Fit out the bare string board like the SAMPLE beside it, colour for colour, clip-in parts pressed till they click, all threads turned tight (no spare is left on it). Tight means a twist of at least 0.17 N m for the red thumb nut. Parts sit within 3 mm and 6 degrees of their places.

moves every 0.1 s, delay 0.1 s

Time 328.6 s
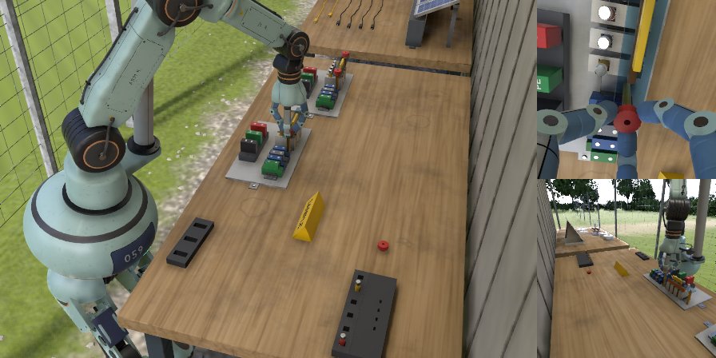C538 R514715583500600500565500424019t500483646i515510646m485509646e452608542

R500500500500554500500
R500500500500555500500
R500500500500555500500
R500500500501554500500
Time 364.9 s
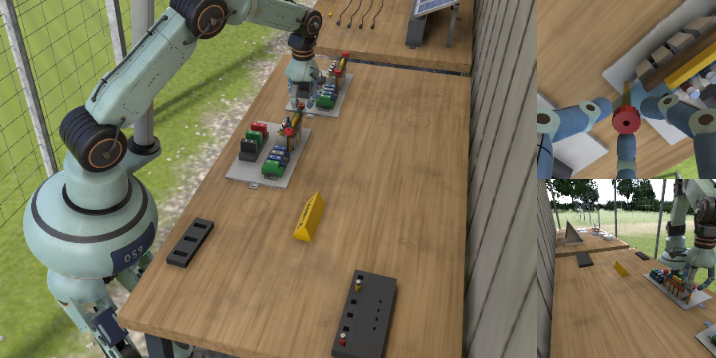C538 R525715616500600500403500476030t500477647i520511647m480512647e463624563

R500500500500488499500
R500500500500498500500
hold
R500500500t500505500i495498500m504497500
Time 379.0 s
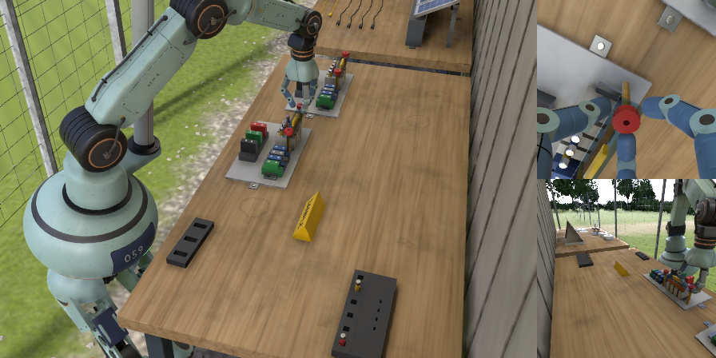C538 R525715616500600500600500498031t500477646i520512647m480512646e463623562

R500500500499443500500
R500500500499443500500
R500500500500444500500
R500500500500443500500
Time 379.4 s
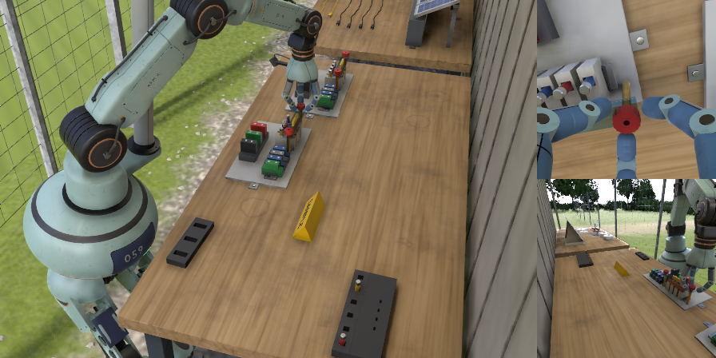C538 R525715616500600500567500574031t500477646i520512647m480512647e463624563

R500500500500444499500
R500500500500443499500
R500500500499443500500
R500500500499444500500
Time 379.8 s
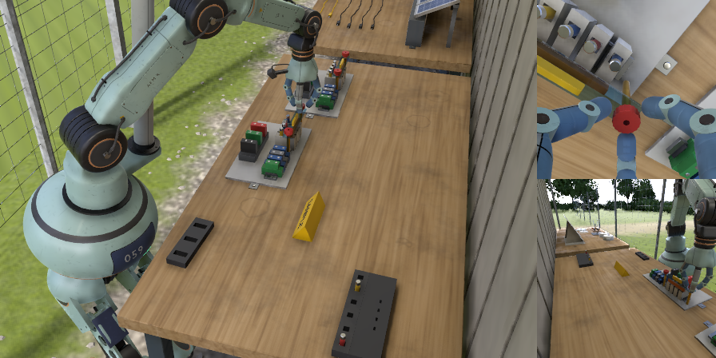C538 R525715616500600500499500600031t500477646i520512647m480512646e463624563

R500500500500443500500
R500500500500443500500
R500500500499444499500
R500500500499444499500
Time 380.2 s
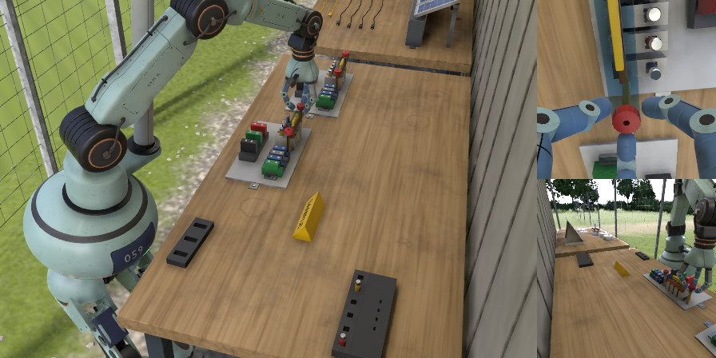C538 R525715616500600500424500565031t500477646i520512647m480512646e463624563

R500500500500443500500
R500500500500443500500
R500500500500443500500
R500500500500448500500
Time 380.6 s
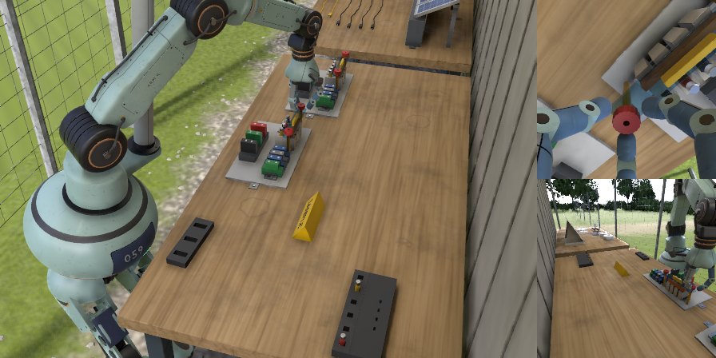C538 R525715616500600500401500486031t500477646i520512647m480512646e463624563

R500500500500467500500
R500500500500488499500
hold
hold
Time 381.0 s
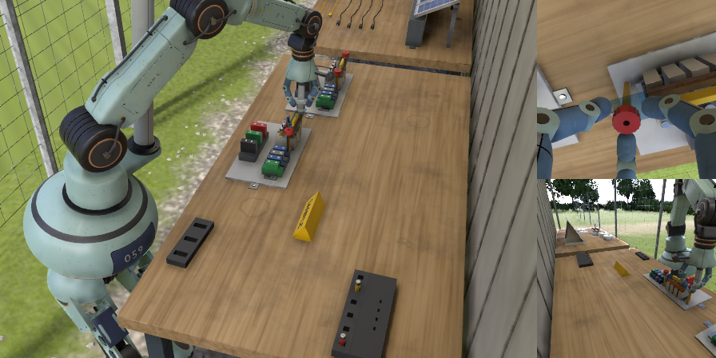C538 R525715616500600500410500457031t500477646i520512647m480512646e463623563

Rt500505500i495497500m504498500
hold
Rt500505500i495497500m504498500
Rt500505500i495497499m504497500
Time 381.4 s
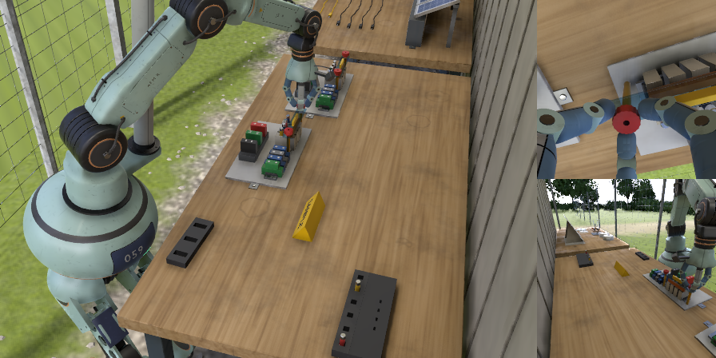C538 R525715616500600500410500457022t500482647i516510647m483510647e462623563

Rt500499500i499499499m504497500
Rt500503498i495497497m504498498
Rt500508496i489493494m510495494
Rt500511495i487493493m511494493
hold
Rt500509496i488493494m510494495
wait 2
R500499500500523500500
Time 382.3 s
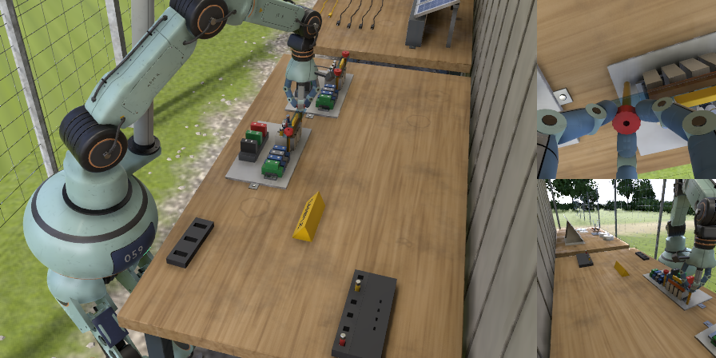C538 R525715616500600500408500461019t500482646i515509646m485509646e463623563

R500499500500545501500
R500500500500553501500i487493494m511493494
R500500500500554500500t500511495i485492492m512492493
R500499500500555500500t500512495i484491492m514491492
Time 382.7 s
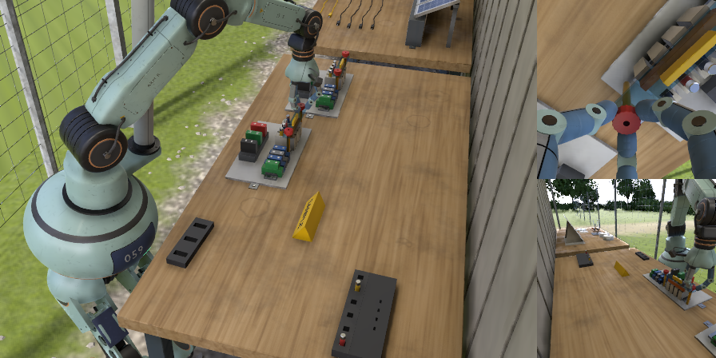C538 R525715616500600500408500539019t500482646i515509646m485509646e463624563

R500499500501555500500i483491491m515490492
R500500500501555500500t500512494
R500500500500554500500
R500500500500554500500
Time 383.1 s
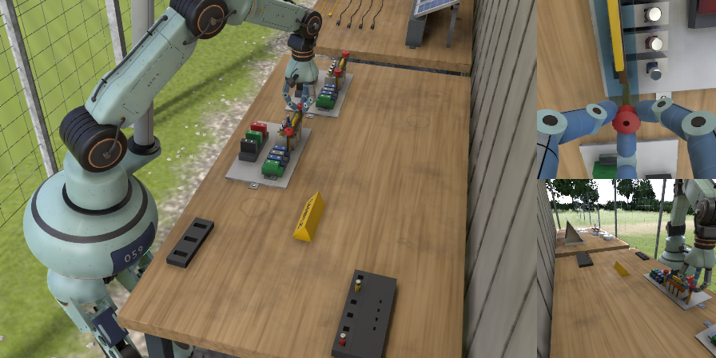C538 R525715616500600500456500590019t500483646i515509646m485509646e463624563

R500500500501554500500
R500500500501555501500
R500500500501555501500
R500500500500554500500
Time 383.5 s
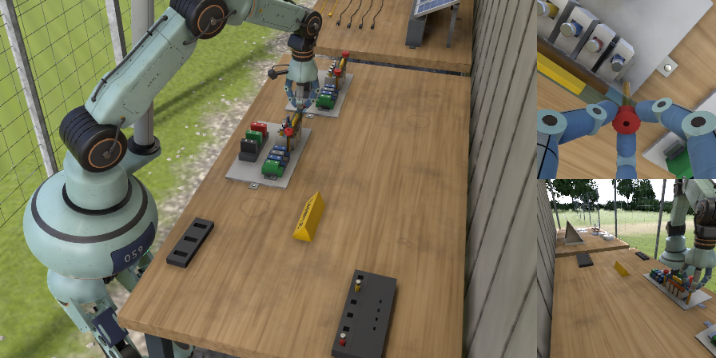C538 R525715616500600500545500589019t500483646i515509646m485509646e463624563

R500500500500554500500
R500500500500555500500
R500500500501555500500
R500500500501554500500
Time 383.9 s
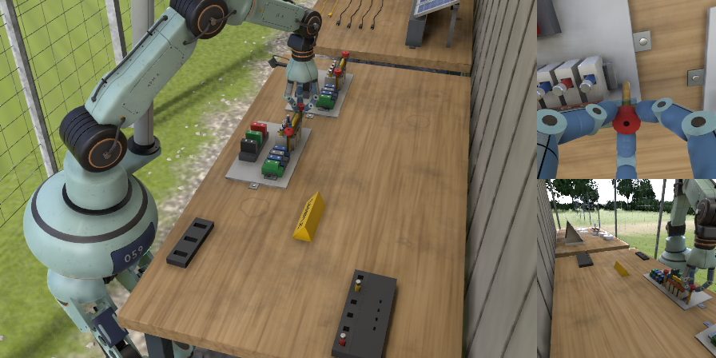C538 R525715617500600500593500538019t500483646i515509646m485509646e463623563

R500500500501554501500
R500500500500554501500
R500500500500554500500
R500500500500555500500
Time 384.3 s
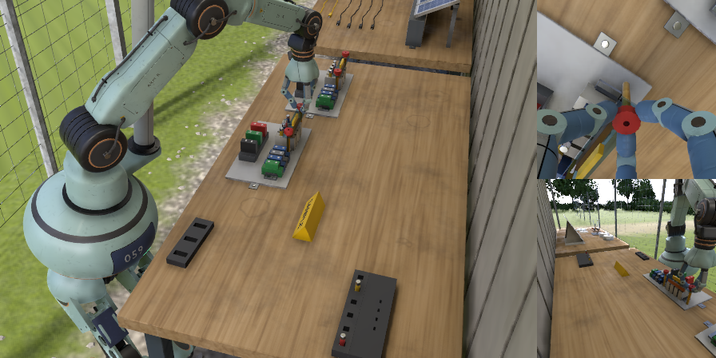C538 R525715617500600500591500458019t500483646i515509646m485509646e463624563

R500500500501554500500i485490491m516491491
R500500500501554500500
R500500500500555500500
R500500500500555500500
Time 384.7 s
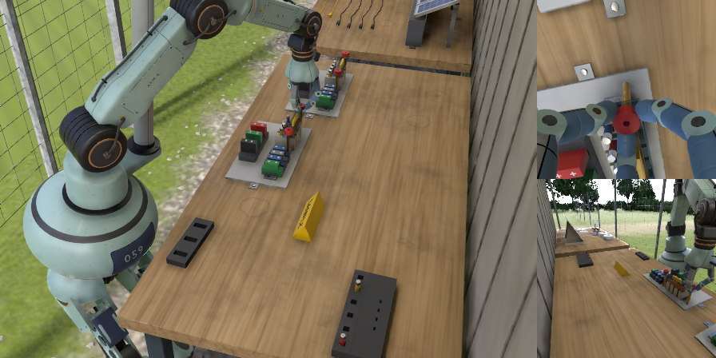C538 R525715616500600500521500402019t500483646i515508646m485509646e463624563

R500500500500554500500
R500500500501554500500
R500500500501551500500
R500500500500531500500
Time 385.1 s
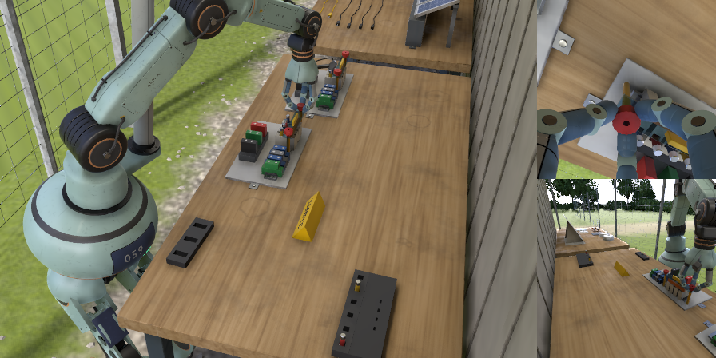C538 R525715616500600500454500411019t500483646i515508646m485509646e463623563

R500500500500511500500
hold
hold
R500500500500497500500t500506497i491495496m508495496
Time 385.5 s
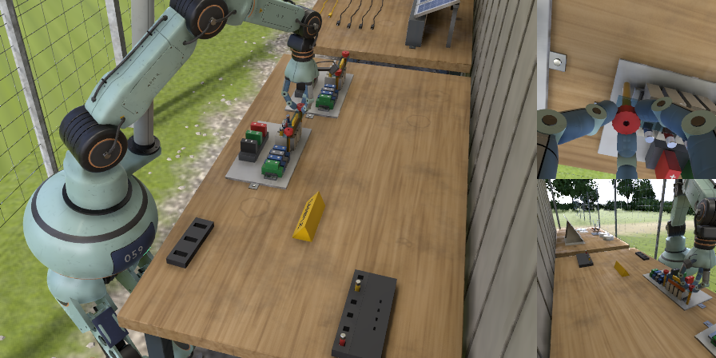C538 R525715616500600500446500416019t500483646i515508646m485509646e463623563

R500500500500493500500t500501500i499500500m501500500
R500500500500488500500t500498500i502501500m498501500
R500500500500481500500t500496500i504502500m497502500
R500500500499467500500
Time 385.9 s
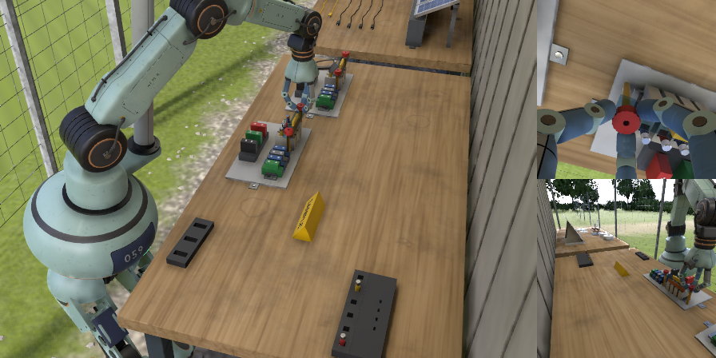C538 R525715616500600500468500405025t500479646i518510647m482510646e463623563

R500500500499452500500
R500500500500445500500i502501500m498501500
R500500500500443500500t500499500
R500500500500443500500
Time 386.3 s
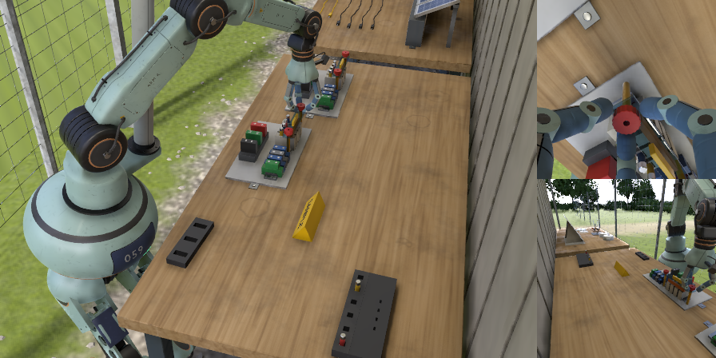C538 R525715616500600500548500412029t500477646i520511647m480511646e463624563

R500500500500444500500
R500500500500444500500
R500500500500444499500
R500500500499443499500
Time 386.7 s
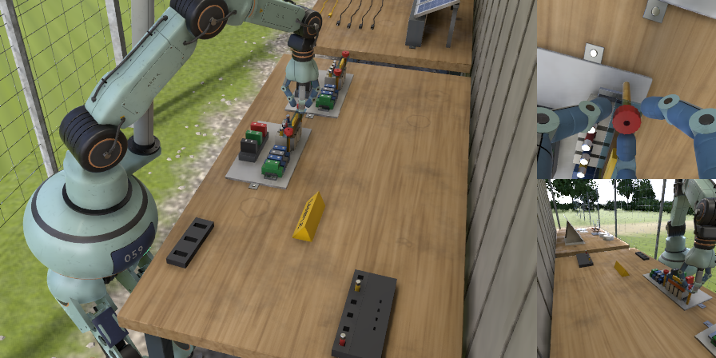C538 R525715616500600500597500477030t500477646i520511647m480511646e463623562

R500499500499444500500
R500500500499443500500
R500500500500444500500
R500500500500444500500
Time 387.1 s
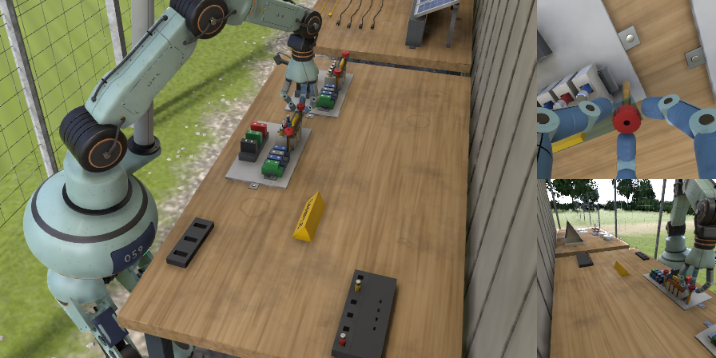C538 R525715616500600500587500550030t500477646i520511647m480511646e463623563

R500500500500444500500
R500500500499443500500
R500500500499444500500
R500500500500444500500
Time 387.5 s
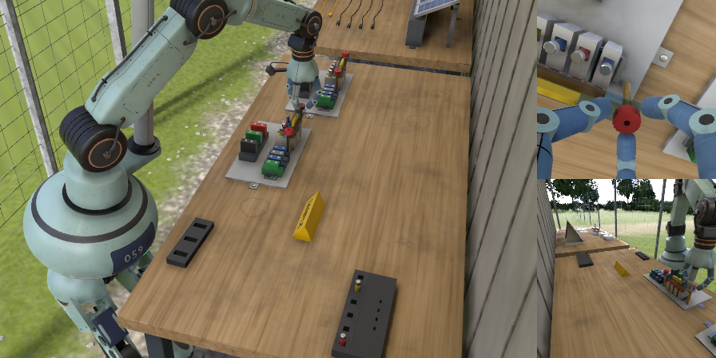C538 R525715616500600500520500598030t500477646i520511647m480511646e463624563

R500500500500444499500
R500499500500444499500
R500499500499443500500
R500500500499443500500
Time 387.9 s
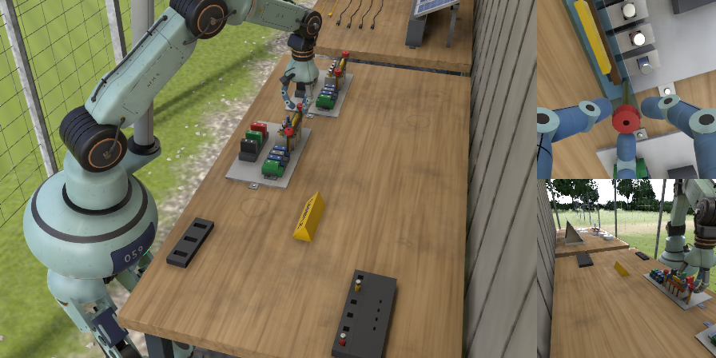C538 R525715616500600500439500580030t500477646i520511647m480511646e463624563

R500500500500444500500
R500500500500444500500
R500500500500443499500
R500500500500443499500
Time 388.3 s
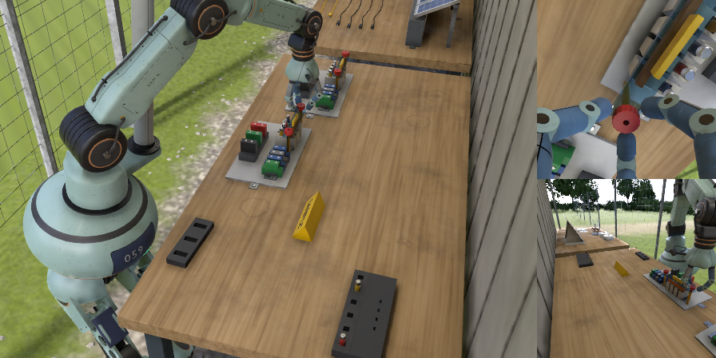C538 R525715616500600500400500507030t500477646i520511647m480511646e463624563

R500500500500448500500
R500500500500468500500
R500500500500488500500
hold
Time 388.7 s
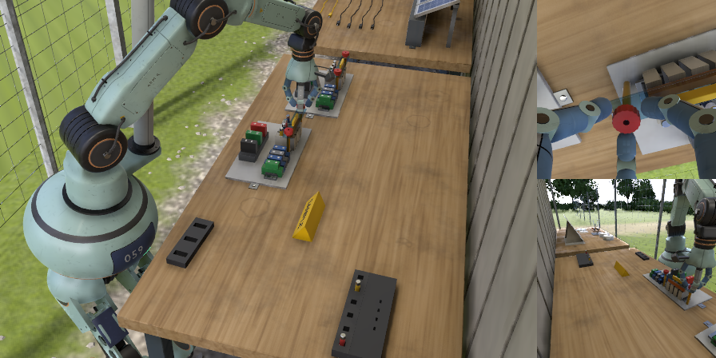C538 R525715616500600500410500457030t500477646i520511647m480511646e463624563

hold
Rt500504501i495497500m504498501
hold
Rt500504500i495497500m504498500
Rt500506500i495497500m506497500
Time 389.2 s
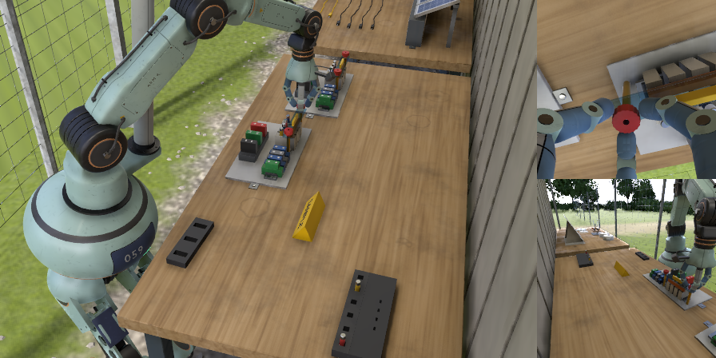C538 R525715616500600500410500457022t500481647i516509648m484510647e463624563

Rt500501499i498499499m502499499
Rt500509496i489494494m511493494
Rt500516491i480488487m520488487
hold
hold
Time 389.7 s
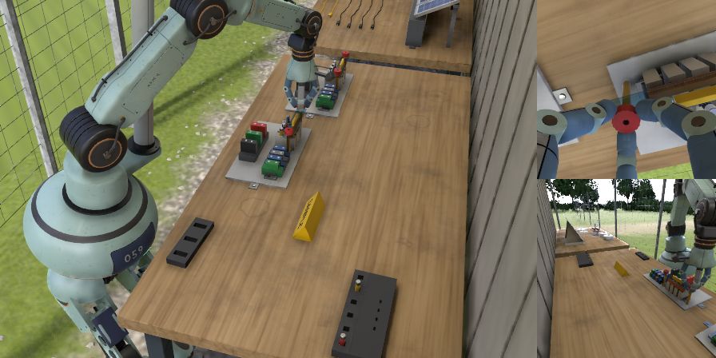C538 R525715616500600500410500457019t500482646i515508646m485509646e463624563

Rm518489489
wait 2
R500499500500524500500
R500499500500547500500
R500499500500555500500t500516493i479489488m520488488
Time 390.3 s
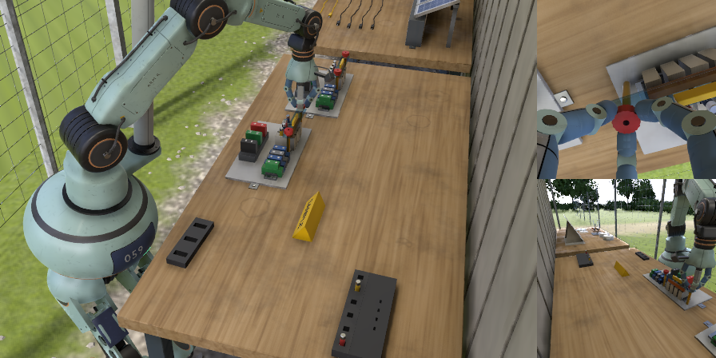C538 R525715616500600500402500481019t500482646i515508646m485509646e463624563

R500499500500555500500t500518491i477487485m522487486
R500499500500555500500t500520490i475486483m524485484
R500500500500555500500t500520489i474485482m525485482
R500500500501556500500
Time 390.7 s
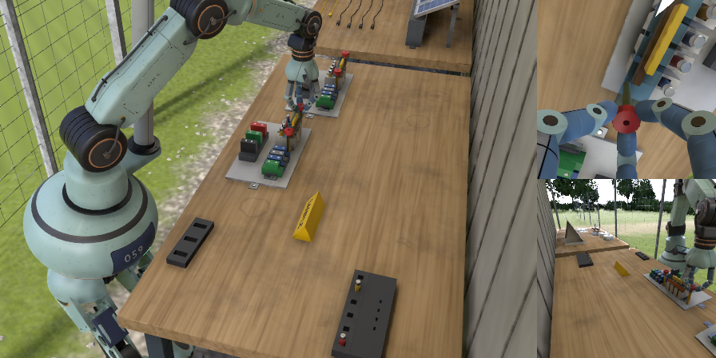C538 R525715616500600500426500567018t500483646i515509646m485509646e463624563

R500499500501556500500
R500499500501556501500
R500499500500555501500
R500499500500555500500
